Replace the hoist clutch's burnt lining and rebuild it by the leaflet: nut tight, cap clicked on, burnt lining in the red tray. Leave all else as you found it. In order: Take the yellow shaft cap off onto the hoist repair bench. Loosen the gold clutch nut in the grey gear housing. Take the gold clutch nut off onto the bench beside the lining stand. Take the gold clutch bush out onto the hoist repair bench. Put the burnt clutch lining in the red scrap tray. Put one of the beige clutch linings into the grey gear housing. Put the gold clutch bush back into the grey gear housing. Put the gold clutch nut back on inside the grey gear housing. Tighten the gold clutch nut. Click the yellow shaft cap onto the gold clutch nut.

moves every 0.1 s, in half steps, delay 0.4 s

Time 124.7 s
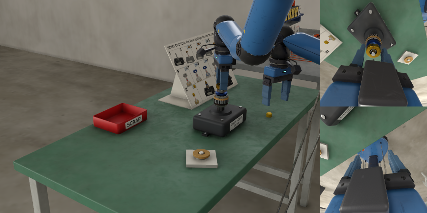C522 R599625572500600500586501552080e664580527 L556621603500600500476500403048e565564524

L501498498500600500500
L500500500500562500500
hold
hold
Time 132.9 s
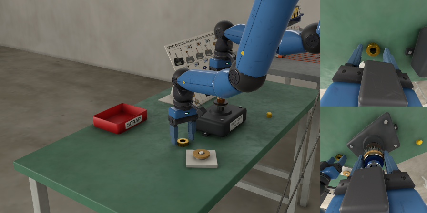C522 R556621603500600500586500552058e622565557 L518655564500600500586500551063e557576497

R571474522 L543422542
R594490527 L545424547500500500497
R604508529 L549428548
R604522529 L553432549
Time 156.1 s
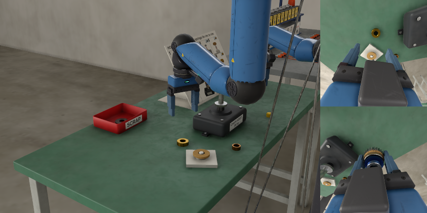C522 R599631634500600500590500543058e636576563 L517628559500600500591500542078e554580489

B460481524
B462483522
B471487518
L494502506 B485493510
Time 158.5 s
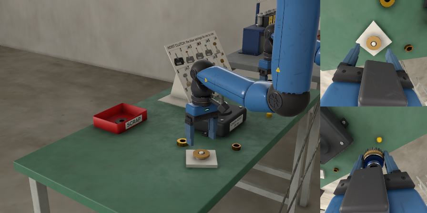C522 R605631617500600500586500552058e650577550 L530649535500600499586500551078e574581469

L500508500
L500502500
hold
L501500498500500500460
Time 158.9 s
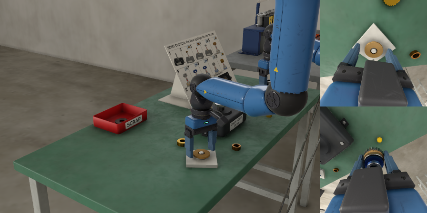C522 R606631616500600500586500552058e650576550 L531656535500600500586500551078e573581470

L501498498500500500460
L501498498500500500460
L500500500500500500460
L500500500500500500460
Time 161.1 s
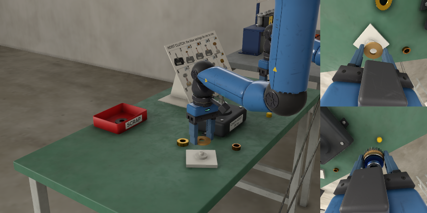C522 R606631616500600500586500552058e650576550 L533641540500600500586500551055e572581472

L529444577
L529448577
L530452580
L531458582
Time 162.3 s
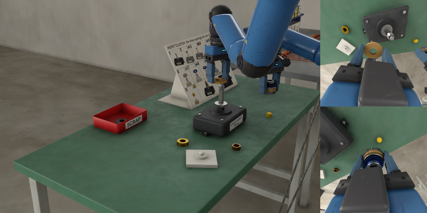C522 R606631617500600500586500552058e650576550 L552609594500600499586500551055e565567519

hold
hold
hold
L501514498
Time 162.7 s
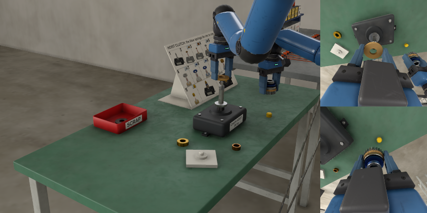C522 R606631617500600500586500552058e650576550 L556613604500600499586500551055e565563525

L501528498502500501500
L501534498
L501538498
L501550498
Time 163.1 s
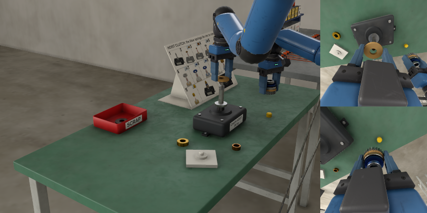C522 R606631616500600500586500552058e650576550 L556613604500600500586500551055e565563525

L500560500
L500560500
L500552500
L501536498
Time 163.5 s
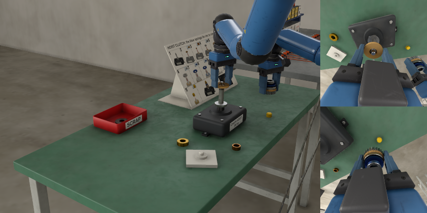C522 R606631617500600500586500552058e650576550 L556622603500600500586500551055e566564524

L501522498
L499510497
hold
hold
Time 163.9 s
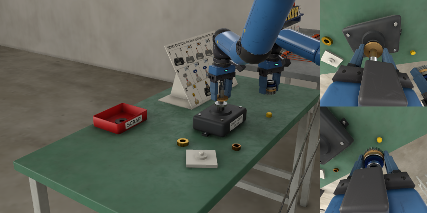C522 R606631617500600500586500552058e650576550 L556635603500600500586500551055e565563525

L500502500
hold
hold
L500502500500500500523
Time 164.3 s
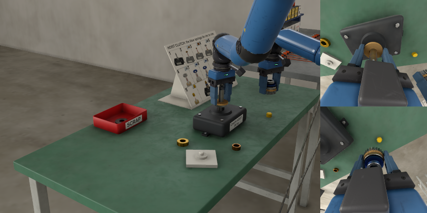C522 R606631616500600500586500552058e650576550 L556637603500600501586500551055e565563525

hold
hold
hold
hold
hold
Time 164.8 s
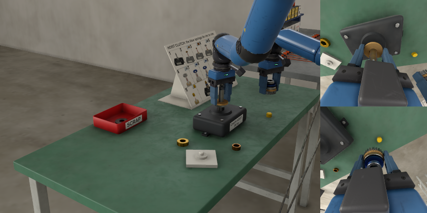C522 R606631616500600500586500552058e650576550 L556637604500600501586500551060e565563525

L501498498
L501480498
L500454500
L500432500
L501424496
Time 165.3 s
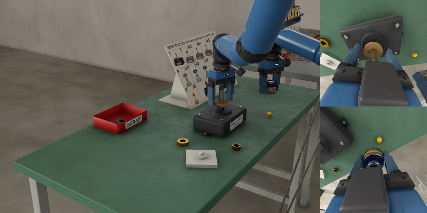C522 R606631616500600500586500552058e650577550 L556637603500600501586500551078e565563525

L500434494
L502452488498500499497
L505468468
L508482446
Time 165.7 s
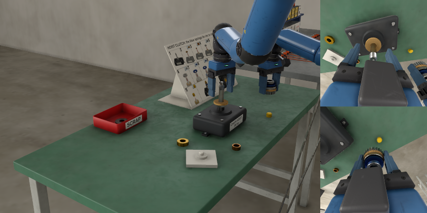C522 R606631617500600500586500552058e650576550 L556623604500600501586499551078e566564523

L511500424500500500493
L514516410500500500491
L513530405
L514540410498500499496
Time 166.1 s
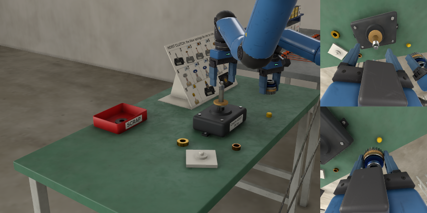C522 R606631617500600500586500552058e650576550 L557616597500600500586500551075e566568518

L512550415
L512556422500500500496
L512564426
L510570432500500500496
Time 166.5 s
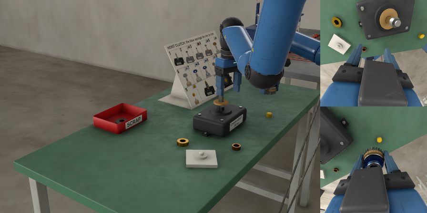C522 R606631616500600500586500552058e650576550 L560623574500600500586499551062e569577498

L509574442
L507574454
L503560472
L502542488
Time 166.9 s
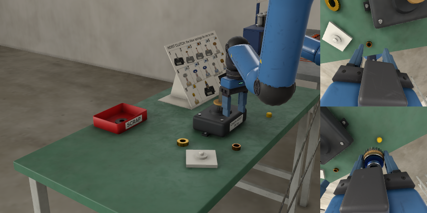C522 R606631617500600500586500552058e650576550 L562636560500600501586499551054e571580480

L501522496
hold
hold
hold
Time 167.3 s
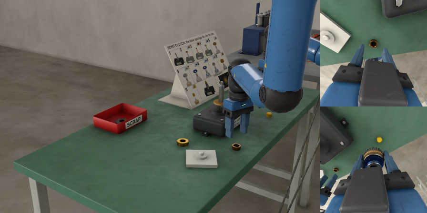C522 R606631616500600500586500552058e650576550 L563650553500600500586499551054e572581474

L501518498
L501536498
L502538501
L502532501
L501524498
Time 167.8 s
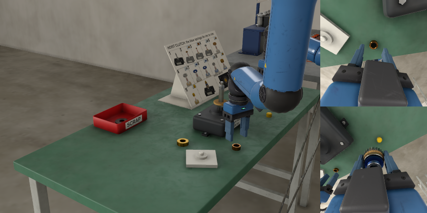C522 R606631616500600500586500552058e650576550 L563651553500600501586499551054e572581475

L501516498500500500500
L501508498
hold
hold
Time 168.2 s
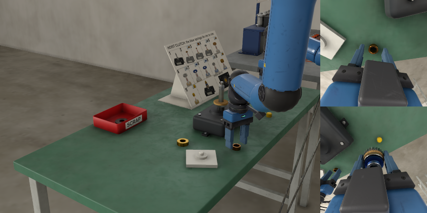C522 R606631617500600500586500552058e650576550 L563659553500600500586499551054e571580476

L500500500500500500460
L500500500500500500460
L500498500500500500460
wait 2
L501500498500500500460
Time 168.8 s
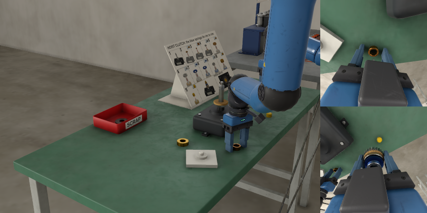C522 R606631617500600500586500552058e650576550 L564661553500600500586500551054e571580477

hold
hold
hold
hold
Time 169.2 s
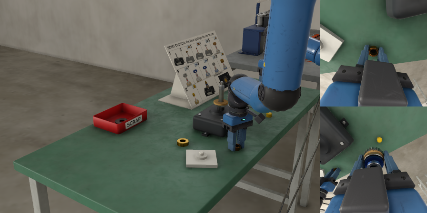C522 R606631617500600500586500552058e650576550 L563661553500600500586500551029e571580477

L500474500
L499446504
L497424516
L496410530
L494406544
L492410554
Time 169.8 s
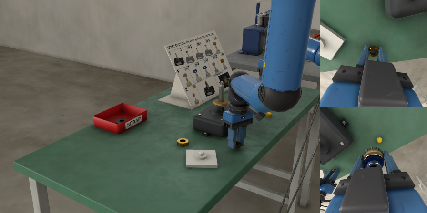C522 R606631617500600500586500552058e650576550 L563653554500600500586499551029e571581476

L492414563
L490418568
L488424574
L488430578
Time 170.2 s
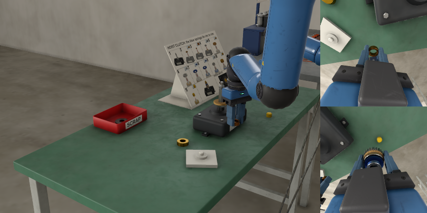C522 R606631616500600500586500552058e650576550 L562632565500600500586499551029e571580483

L488438585
L487448589
L488466587
L488484580
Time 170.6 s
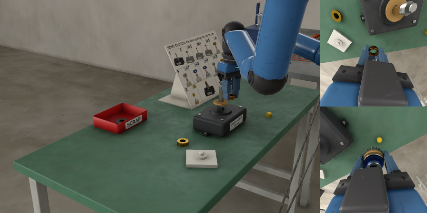C522 R606631617500600500586500552058e650576550 L560618580501600500586500551029e568575502

L492504556
L496518530
L499514510
hold
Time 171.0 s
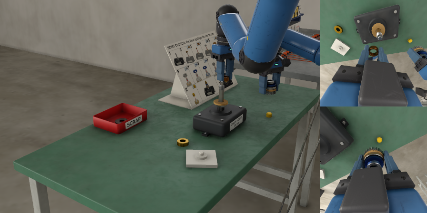C522 R606631617500600500586500552058e650577550 L556610601501600499586500551029e566566521

hold
L501500498
L500502500
L500514500
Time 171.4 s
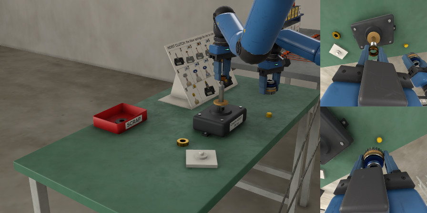C522 R606631616500600500586500552058e650576550 L556613603500600500586500551029e565564524

L503526499
L501534498
L501538498
L501550498
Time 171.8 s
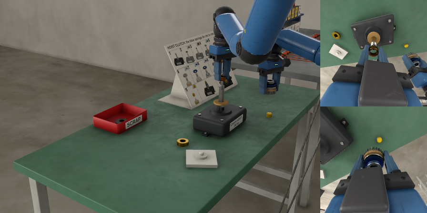C522 R606631617500600500586500552058e650576550 L556614603500600500586500551029e565564524

L501562498
L500554500
L500540500
L500528500
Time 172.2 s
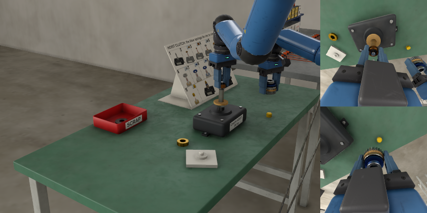C522 R606631616500600500586500552058e650576550 L556624603500600500586500551029e566564524

L501520498
L501510498
hold
hold
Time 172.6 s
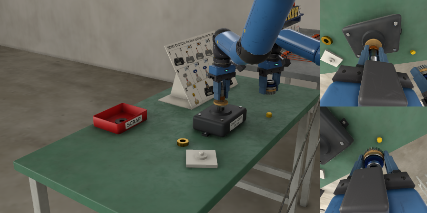C522 R606631617500600500586500552058e650576550 L556634603500600500586500551029e565564525

L500502500500500500523
hold
hold
hold
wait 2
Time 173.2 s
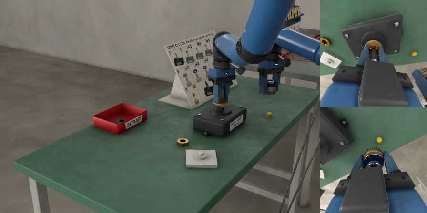C522 R606631616500600500586500552058e650576550 L556635603500600500586500551029e566564525

L501486498
L501462498
L501436498
L501416498
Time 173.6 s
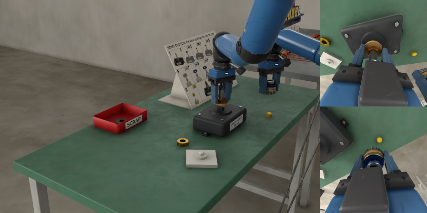C522 R606631617500600500586500552058e650576550 L556635603500600500586500551052e566564525

L496414492
L489428484
R491490497 L477452469498500499503
R475478492 L463476454
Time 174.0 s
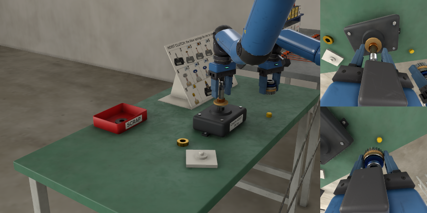C522 R606631617500600500586500552058e650576550 L556625603500600501586499551052e566565523

R456464487 L451500439500500500504
R441450482 L439522429
R431444479 L436536428
R425444479 L436544432
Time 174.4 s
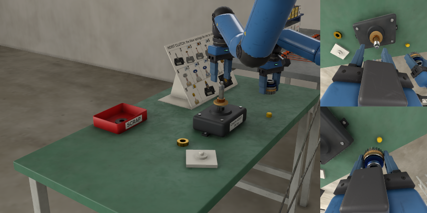C522 R603630616500600500586500552058e649576550 L551611597500600500586499551052e564567519

R422446480 L437552437497500501503
R420450480 L440558440
R419458477 L443564445
R415466476 L443568449
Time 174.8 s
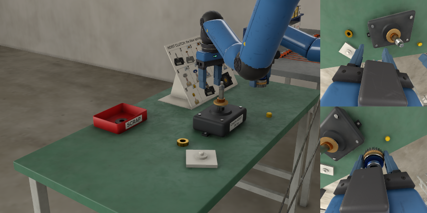C522 R590620612500600500586500552058e641574553 L539617583501600501586499551056e561573506

R417480476 L450574456500500500503
R423496478 L459580465
R442508483 L470572475
R467518491 L485556489501500503500
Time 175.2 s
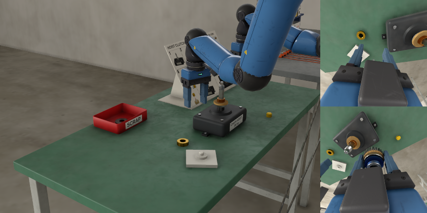C522 R572610608500600500586500552058e629568557 L526631571500600500586500551059e559576498

R487516496 L497534497
R498506499 L503512499
hold
hold
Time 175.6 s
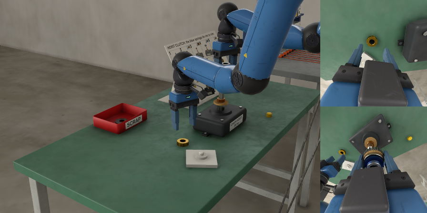C522 R557611603501600500586499552058e621564558 L517647564501600500586499551062e557576496

hold
R501508498 L498518499
R501522496 L500536500
R501528498 L500536500
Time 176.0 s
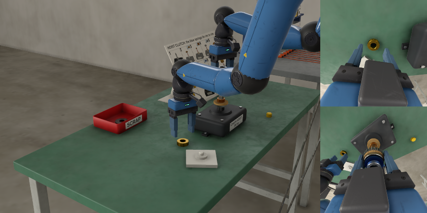C522 R556613603500600500586500552058e621564557 L517650564500600500586500551062e558576496

R503526499 L501532498
R503526499 L501524498
R501526498 L502516501
R501526498 L502508501
